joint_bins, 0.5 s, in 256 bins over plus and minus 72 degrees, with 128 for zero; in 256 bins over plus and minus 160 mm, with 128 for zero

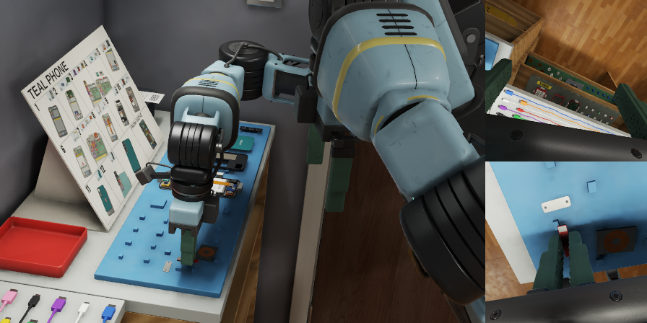R joints 122 30 -95 106 -89 86 91, 477 -102 42, 0 0 -100, -26 -97 0, 8. L joints 160 40 -82 115 -46 106 -97, 330 157 335, 0 0 -100, 0 100 0, 110. Torso joints 378. Base. Camera 538 923 744, -12 -88 -45, -99 10 7

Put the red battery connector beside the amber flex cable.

131 159 127 142 129 130 111 19 128 128 128 128 128 128 128 255 129 128 128 128
